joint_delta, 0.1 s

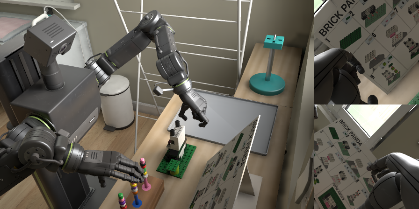R joints 147 78 -111 115 101 -61 17, 470 -281 286, 31 15 -94, 85 40 34, 81, tips 13 -10 103, 18 89 104, 3 90 105, -11 90 102, -24 88 86. L joints 130 29 -111 98 97 -64 58, 537 48 196, -5 -3 -100, -98 21 5, 27, tips 13 -12 91, 13 -67 92, 5 -36 62, -8 -33 56, -18 -33 49. Torso joints 506. Base. Camera 771 -652 854, -36 70 -61, 91 40 -8

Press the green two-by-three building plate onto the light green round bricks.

R500500500499500500499500 L503634514548539495322499t500501500i500500500m500500500r500500500l500500499 B500500500
